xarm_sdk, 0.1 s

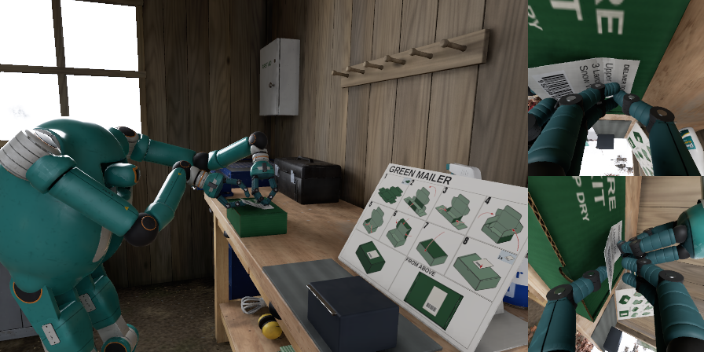R 519 130 109, 91 5 -41, 40 15 91, 16, tips 0 -17 145, 12 15 146, -12 16 146. L 596 148 95, 15 -42 -89, 94 33 1, 0, tips 0 5 144, 12 -3 144, -12 -3 146. Base. Camera 648 -1035 375, -5 99 -16, 100 5 1
right.set_servo_cartesian([518.9, 130.0, 108.5, 114.2, 6.5, 96.0])
right.set_gripper_position(106)
right.move_thumb(0.0, -17.4, 145.2)
right.move_index(11.5, 15.3, 146.2)
right.move_middle(-11.5, 15.6, 146.4)
left.set_servo_cartesian([596.2, 147.8, 94.7, 179.7, 26.6, 109.3])
left.set_gripper_position(0)
left.move_thumb(0.0, 5.0, 144.1)
left.move_index(11.5, -2.8, 144.1)
left.move_middle(-11.5, -3.2, 146.3)
base.move(0.0, 0.0, 0.0)

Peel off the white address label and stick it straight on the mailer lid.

right.set_servo_cartesian([518.3, 129.6, 108.5, 114.3, 6.5, 96.0])
right.move_thumb(0.0, -17.8, 145.2)
right.move_index(11.5, 15.4, 146.2)
right.move_middle(-11.5, 15.7, 146.4)
left.set_servo_cartesian([597.0, 149.6, 86.9, 179.9, 26.3, 109.5])
left.move_thumb(0.0, 4.9, 144.3)
left.move_index(11.5, -3.8, 146.1)
left.move_middle(-11.5, -2.7, 146.0)
base.move(0.1, 0.0, 0.0)
